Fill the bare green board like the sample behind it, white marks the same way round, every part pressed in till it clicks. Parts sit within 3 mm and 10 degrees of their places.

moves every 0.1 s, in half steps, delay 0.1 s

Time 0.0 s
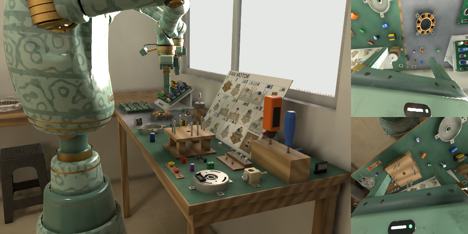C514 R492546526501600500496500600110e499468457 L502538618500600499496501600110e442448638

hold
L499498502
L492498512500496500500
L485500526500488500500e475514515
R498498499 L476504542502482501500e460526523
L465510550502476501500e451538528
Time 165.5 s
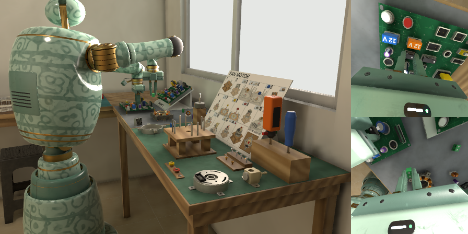C514 R469572662500600500599500517013e497506597 L443592686500600500466500594021e371530680

hold
hold
hold
L497496496
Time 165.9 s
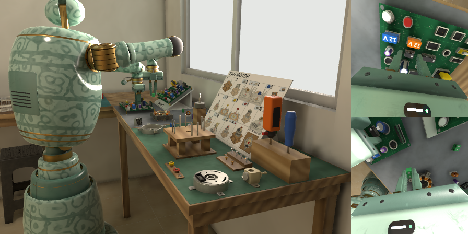C514 R468572662500600500599500517013e497506597 L443591686500600500466500594038e371529680

L493474492500498500500
L484452486500494500500
L465446470500490500500
R495500502 L445454452500484500500
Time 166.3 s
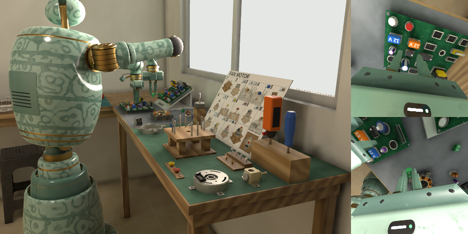C514 R469573662500600500599500517013e497506597 L439583682500600500462500592038e367524684

R478504514499498497500 L433468440499480502500
R459508527499494497500 L429482436499478502500
R440512538500492500500 L424492436497478501500
R430512546502492501500 L424496436497478501500
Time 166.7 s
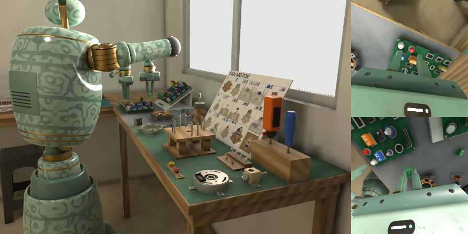C514 R460574668500600499598500520013e492507604 L424578669500600500448500585038e355518691

R423514550502492501500 L425498434499478502500
R423514550500492500500 L429498436499480502500
R426514549500492500500 L441498446497484501500e474490508
R426514549502490501500 L458498463497488501500e482496505
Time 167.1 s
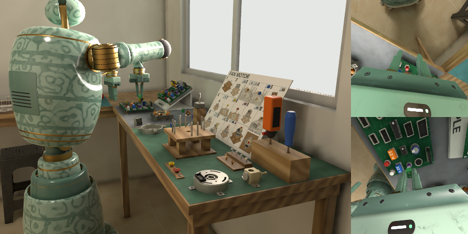C514 R444578679500600499597500526013e480510618 L410578657500600500436500577038e348513693

R426518549502490501500 L479500479499492502500
R427518547503492499500
R432522546503492499500
R441526541502494501500
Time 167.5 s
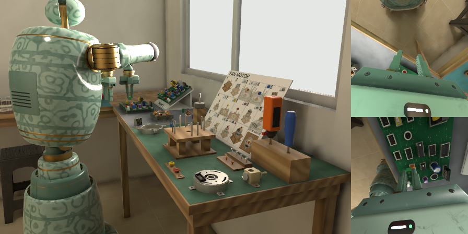C514 R428582690500600499595500533013e464514628 L407578654500600500433499574038e347513693

R459528527502496501500 L498500499
R477526516
R490514507500498500500
R497504501
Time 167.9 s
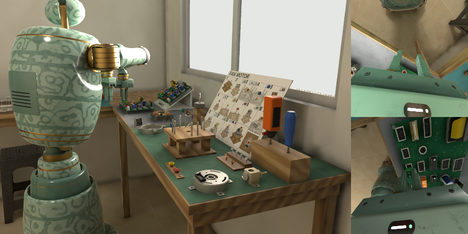C514 R422587694500600499594500535013e456518632 L407578654499600500433500574038e347513693

hold
hold
hold
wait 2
R502508501
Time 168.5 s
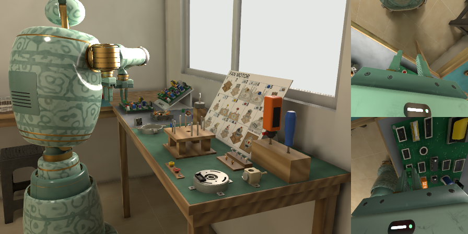C514 R422587694500600499594500535013e455518632 L407578654499600500433500574038e347513693

R503516504503500499500
R500520500
R501520494
R501518494
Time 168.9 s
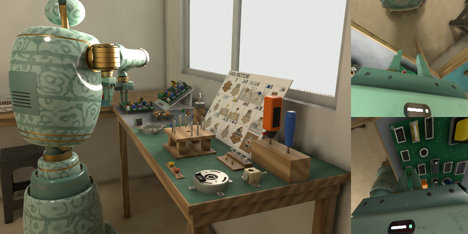C514 R422591694500600501594499535013e456520632 L407578654499600500433500574038e347513693

R502518496
R501514498
hold
hold
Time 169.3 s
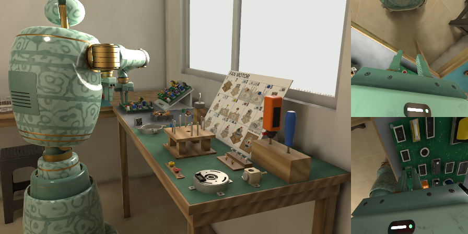C514 R422592694500600501594499535013e455521632 L407578654499600500433500574038e347513693

R501520498
R499526497
R499528497
R500524496
R501510498
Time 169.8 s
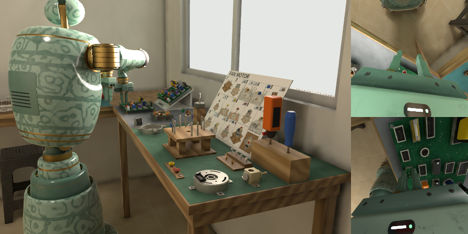C514 R422592694501600501594499535013e455521632 L407578654499600500433499574038e347513693

R501496498
R501492498
hold
R501492498500500500500
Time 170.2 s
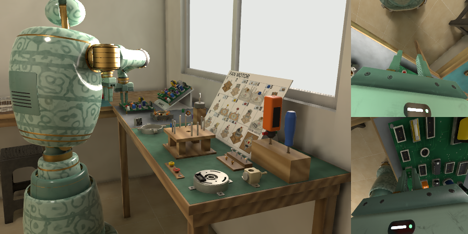C514 R422592694500600500594500535013e456521632 L407578654499600500433500574038e347513693

hold
R501492498500500500519
hold
hold
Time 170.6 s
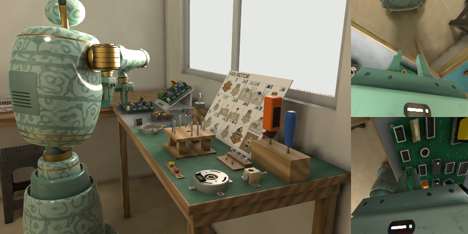C514 R422591694500600501594500535032e456520632 L407578654499600500433500574038e347513693

hold
R498496499 L500500500
R504482495500502500500
R516466490500504500500
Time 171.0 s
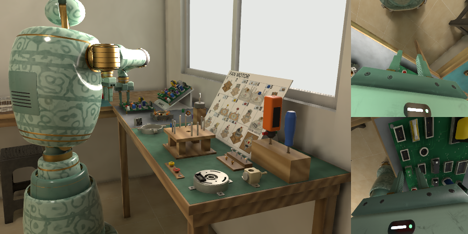C514 R423589694500600501594500534032e457519631 L407578654499600500433500574038e347513693

R531456481500508500500
R541454475500512500500
R541462475500514500500
R534472479498512499500
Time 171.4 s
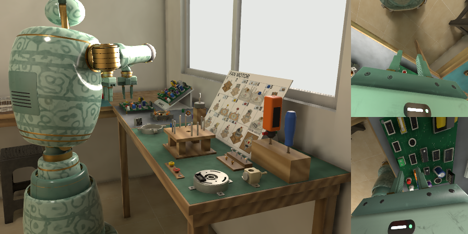C514 R430580689500600501596500527032e466513627 L407578654499600500433500574038e347513693

R519486487
R504496495
hold
hold
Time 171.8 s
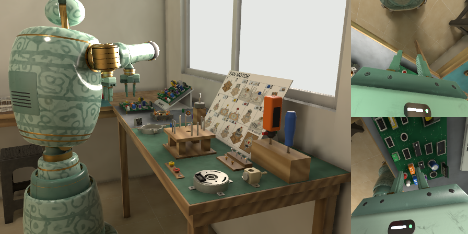C514 R433579688501600500597499524032e468511626 L407578654499600500433500574038e347513693

B500500499
B499498492
B498495480
B496491465
R504498497 B494488452
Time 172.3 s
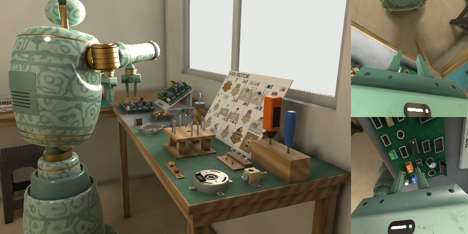C514 R436579685501600500598499521032e471511622 L410578652500600500435500576038e351513693

B492486442
B491485435
B491483430
B491483428
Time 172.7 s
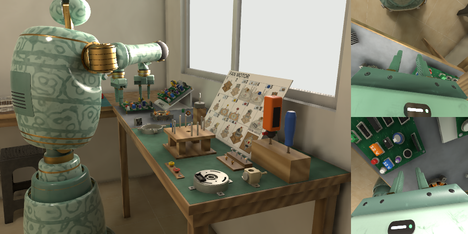C514 R462579662501600500600499502032e485511589 L429578635499600500452500588038e384513685

B491483429
B492484434
B493486442
B494489452
